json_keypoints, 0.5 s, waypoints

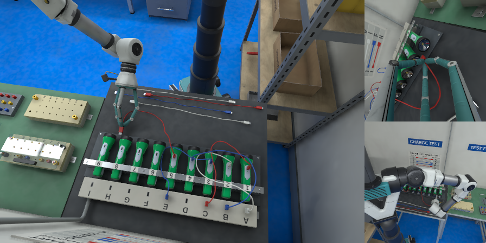R 262 -514 837, 71 -46 -53, -45 29 -85, 1, tips 0 -8 198, 6 2 199, -5 3 199. Base. Camera 668 -429 1594, -39 17 -91, 40 92 0
{"arm": {"points": [176.6, -459.1, 901.3, 266.3, -517.4, 845.9, 257.1, -511.4, 828.4], "thumb": [0.0, -8.2, 197.5], "index": [6.1, 2.5, 199.4], "middle": [-4.8, 2.6, 199.0]}, "base": [0.0, 0.0, 0.000]}

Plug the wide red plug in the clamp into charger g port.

{"arm": {"points": [216.5, -449.1, 1001.8, 283.8, -510.8, 923.3, 276.4, -498.2, 909.7], "thumb": [0.0, -2.2, 195.6], "index": [-7.3, -3.8, 193.8], "middle": [7.9, -3.8, 193.6]}}
